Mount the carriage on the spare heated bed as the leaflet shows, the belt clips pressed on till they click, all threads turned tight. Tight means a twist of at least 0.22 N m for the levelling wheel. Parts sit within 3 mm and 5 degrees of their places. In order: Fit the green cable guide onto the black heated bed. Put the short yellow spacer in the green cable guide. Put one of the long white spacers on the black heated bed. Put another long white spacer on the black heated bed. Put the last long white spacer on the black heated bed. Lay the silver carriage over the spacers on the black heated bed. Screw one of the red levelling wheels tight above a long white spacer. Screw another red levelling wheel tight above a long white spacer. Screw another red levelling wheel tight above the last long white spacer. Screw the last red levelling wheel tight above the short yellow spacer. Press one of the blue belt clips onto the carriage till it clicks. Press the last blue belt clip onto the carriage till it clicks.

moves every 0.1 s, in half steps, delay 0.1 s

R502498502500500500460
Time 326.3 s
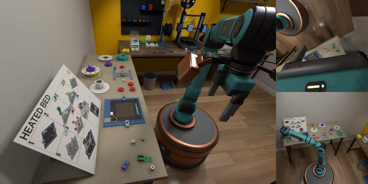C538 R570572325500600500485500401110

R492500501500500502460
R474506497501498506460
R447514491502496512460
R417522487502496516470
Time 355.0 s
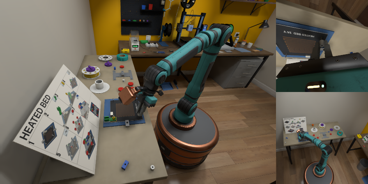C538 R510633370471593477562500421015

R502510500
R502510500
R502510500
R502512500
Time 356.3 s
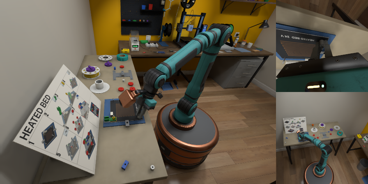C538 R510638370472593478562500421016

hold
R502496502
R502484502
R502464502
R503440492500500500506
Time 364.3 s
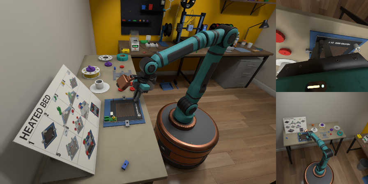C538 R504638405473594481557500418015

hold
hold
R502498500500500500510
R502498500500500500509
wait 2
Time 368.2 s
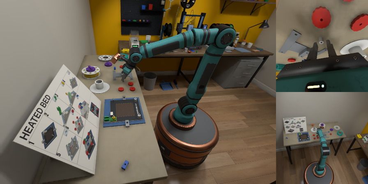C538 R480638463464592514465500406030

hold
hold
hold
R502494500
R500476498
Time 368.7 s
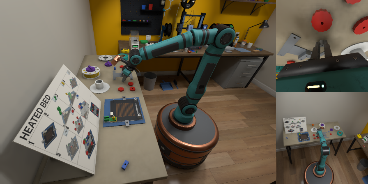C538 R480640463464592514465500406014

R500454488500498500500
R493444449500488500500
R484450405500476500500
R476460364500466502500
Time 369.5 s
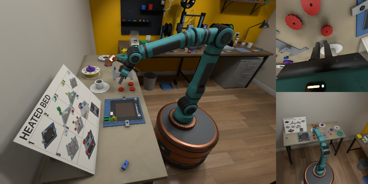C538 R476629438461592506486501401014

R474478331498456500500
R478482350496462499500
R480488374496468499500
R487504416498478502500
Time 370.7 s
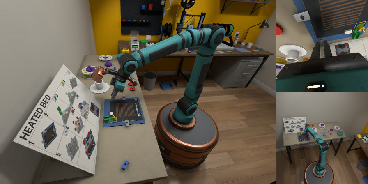C538 R470629399462592492519500402014

hold
hold
R501496504
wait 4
R504500501
R504502501
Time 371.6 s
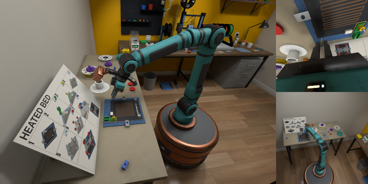C538 R469629399462592492519500402014

R504506501
R504508503
R504510503
R502510502
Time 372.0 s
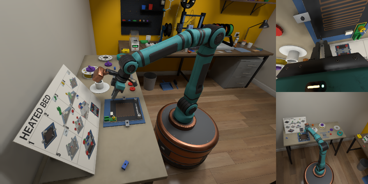C538 R470630399462592492519500402014

R502512500
R502512500
R502512500
R502510502
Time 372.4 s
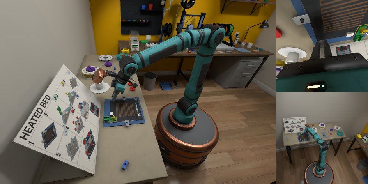C538 R470632399462592492519500402014

R502512502
R502512502
R502512502
R502512500
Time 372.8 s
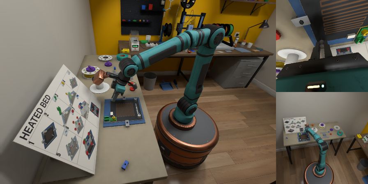C538 R470635399462592492519500402014

R502512500
R502512500
R502510502
hold
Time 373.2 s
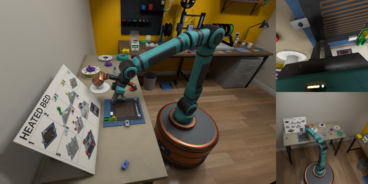C538 R470637399462592492519500402014

hold
hold
R502498500500500500510
hold
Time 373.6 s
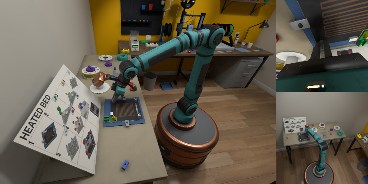C538 R470638399462592492519500402015

hold
R502496502
R502492502
R504474503
R507456509500502500511
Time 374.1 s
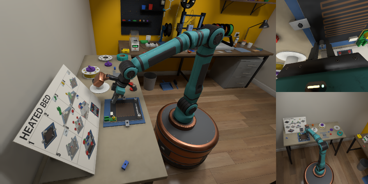C538 R470638399462592492519500402024

R520444535500514498500
R537446568501530496500
R557460604501548496500
R568474628501560494500
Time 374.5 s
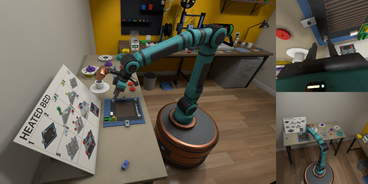C538 R472631403462592495513500401035

R566486642501568494500
R555490649501570494500
R537492648499572494500
R521492646499572494500
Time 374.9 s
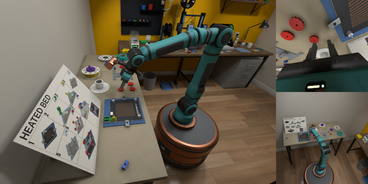C538 R482627428466594509473499404035

R507492642499574492500
R497492641499574492500
R489492640497574494500
R485492639497572494500
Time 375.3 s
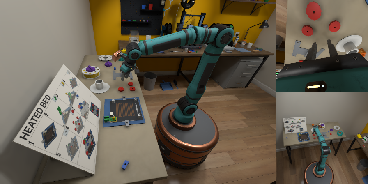C538 R483626451476595519437499423035

R484492637497572496500
R482492635497572496500
R481492625496568497500
R483492613496562497500
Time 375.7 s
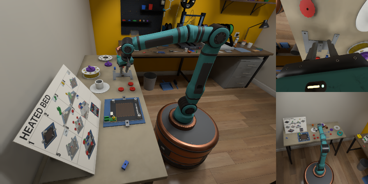C538 R480625471486596523414500450035

R486498591496550497500
R489504569498538498500
R492512543
R497514522500512500500
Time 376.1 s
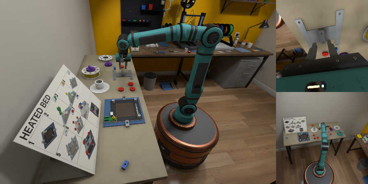C538 R477625488495597523402500480035

hold
R502506502
hold
hold
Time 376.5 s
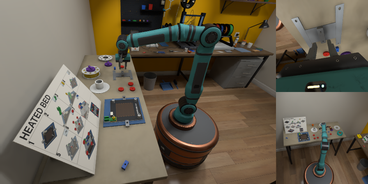C538 R477627490496597524401500484035

hold
hold
hold
R502498498
R501498496
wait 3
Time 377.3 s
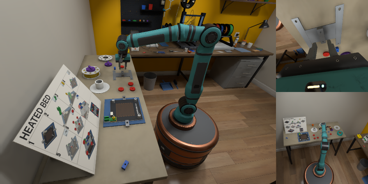C538 R476627489496597524401500484035

hold
R502512502
R500530502
R500548502
R500556502
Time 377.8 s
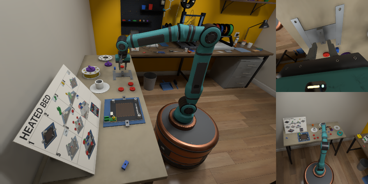C538 R476629489496597524401500484035

R500552502
R502540500
R502526500
R502512498500498500479
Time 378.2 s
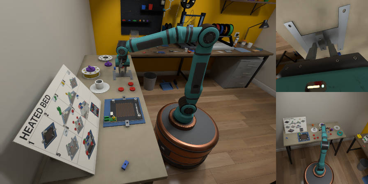C538 R476638490496597524401500484035

hold
hold
hold
R502494500
R502474498
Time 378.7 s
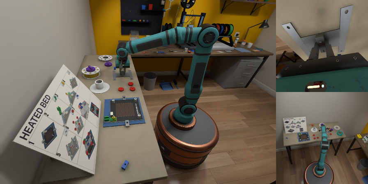C538 R476640490496597524401500483021

R503452492500496500490
R505434460502484500500
R510432423502468500500
R514448381500450500500
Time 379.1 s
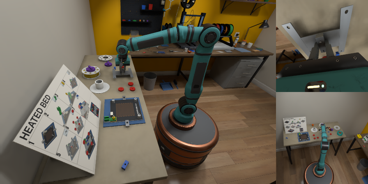C538 R476633487495597524402501478021

R518466351500436502500
R520482333498428500500
R521488325498426500500
R522490323498426500500
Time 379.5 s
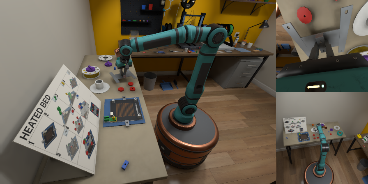C538 R479628467488597522413501451021

R522490323498424502500
R524490324498424502500
R524488324498424500500
R524488322498424500500
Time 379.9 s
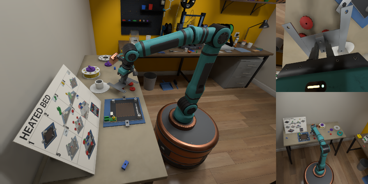C538 R483626434479597514446501416021

R524488322498424500500
R526490324498426500500
R525490330496428499500
R522494348498436500500
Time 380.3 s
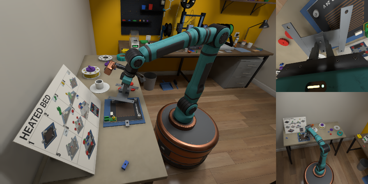C538 R487625405476597505485501401021

R519500373498446500500
R513512415498464500500
R508520455498480500500
R504520482
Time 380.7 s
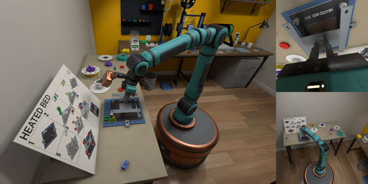C538 R490626386476597498514501401021

hold
hold
hold
hold
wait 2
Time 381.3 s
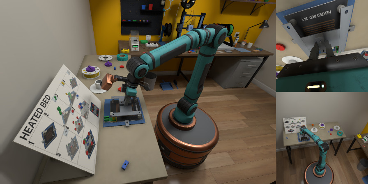C538 R490628384476597497516500401021

R501496504
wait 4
R504498503
R504500503498498500500
R504504503
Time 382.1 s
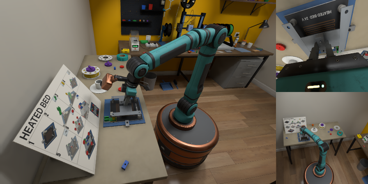C538 R490628385476597497516500401021

R504506503
R504508501
R502508500
R502508500
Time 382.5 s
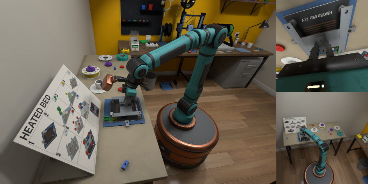C538 R490629385476597496517500401021

R502508502
R502508502
R502508502
R502506500
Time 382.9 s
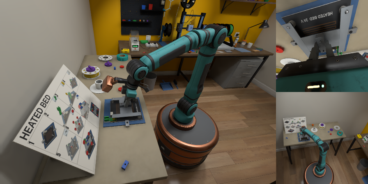C538 R490632385476597496517500401021

R502504500
hold
hold
hold
